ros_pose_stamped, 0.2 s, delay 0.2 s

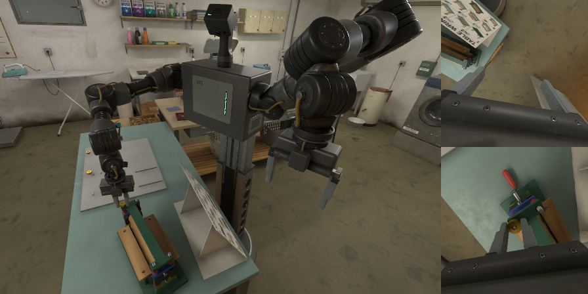R 549 -102 1009, 0 0 -100, -80 60 0, 25. L 428 486 1355, 0 0 -100, 0 100 0, 110. Base. Camera 814 564 1668, -69 -51 -52, -61 79 5
right_pose: {position: {x: 0.5486, y: -0.1024, z: 1.0093}, orientation: {x: 0.450, y: -0.893, z: 0.000, w: 0.000}}
right_gripper: {position: 0.0247}
left_pose: {position: {x: 0.4275, y: 0.4862, z: 1.3552}, orientation: {x: 0.000, y: -1.000, z: 0.001, w: 0.000}}
left_gripper: {position: 0.1100}
base: {forward: 0.0000, left: 0.0000, turn_left: 0.000}

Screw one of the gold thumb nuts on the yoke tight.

right_pose: {position: {x: 0.5480, y: -0.1036, z: 1.0094}, orientation: {x: 0.028, y: -1.000, z: 0.000, w: 0.000}}
right_gripper: {position: 0.0347}
left_pose: {position: {x: 0.4271, y: 0.4854, z: 1.3560}, orientation: {x: 0.000, y: -1.000, z: 0.000, w: 0.000}}
